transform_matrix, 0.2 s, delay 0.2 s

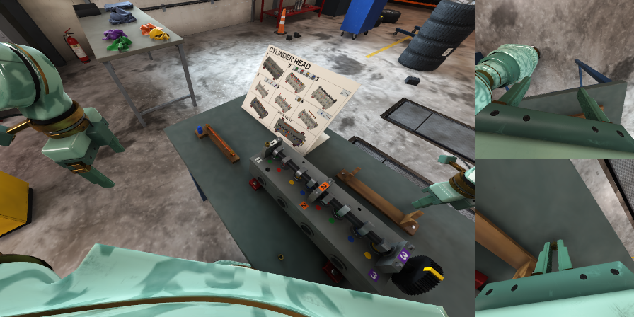R 406 -548 28, 1 0 -100, 28 -96 0, 12. L 301 337 216, 0 0 -100, 94 34 0, 92. Base. Camera 134 11 528, 59 9 -80, 15 -99 0
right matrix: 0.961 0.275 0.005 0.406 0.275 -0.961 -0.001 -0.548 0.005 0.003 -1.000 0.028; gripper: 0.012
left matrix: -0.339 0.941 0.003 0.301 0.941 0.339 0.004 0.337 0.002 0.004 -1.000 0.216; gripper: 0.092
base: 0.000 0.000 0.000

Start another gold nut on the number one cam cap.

right matrix: 0.906 0.424 0.000 0.417 0.424 -0.906 0.002 -0.500 0.001 -0.001 -1.000 0.092; gripper: 0.000
left matrix: -0.338 0.941 0.003 0.301 0.941 0.338 0.004 0.337 0.002 0.004 -1.000 0.216
